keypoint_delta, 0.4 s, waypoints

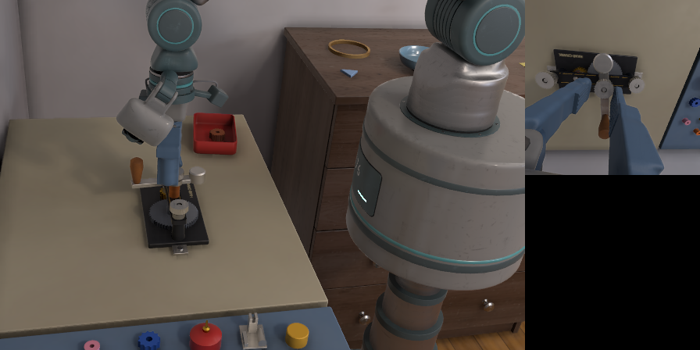R -94 556 877, 0 100 -7, 3 -7 -100, 35. Base. Camera 652, 5 52 85, 100 -10 0

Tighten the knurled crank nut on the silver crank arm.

R508500497473501486550500520 B500500500
